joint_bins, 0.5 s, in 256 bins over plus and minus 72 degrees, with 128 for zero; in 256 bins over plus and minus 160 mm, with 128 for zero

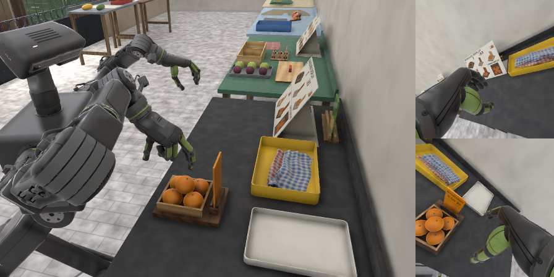R joints 132 39 -89 131 -81 98 -75, 334 -118 264, -5 2 -100, 97 -25 -5, 96, tips 15 -12 123, 24 105 124, 6 106 125, -10 40 66, -22 39 59. L joints 113 89 -74 134 73 -85 52, 390 358 286, 31 6 -95, -94 -16 -31, 42, tips 15 -18 125, 21 -75 125, 4 -75 125, -12 -75 121, -28 -78 109. Torso joints 327. Base. Camera 407 -777 711, 4 86 -51, 100 -6 -2

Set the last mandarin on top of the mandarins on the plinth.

129 132 130 128 130 130 126 255 128 128 128 128 128 128 128 128 128 128 128 128 128 128 128 128 128 128 128 128 128 128 111 128 128 128 128 128 128 128 128 128 128 128 128 128 128 128 128 128 128 128
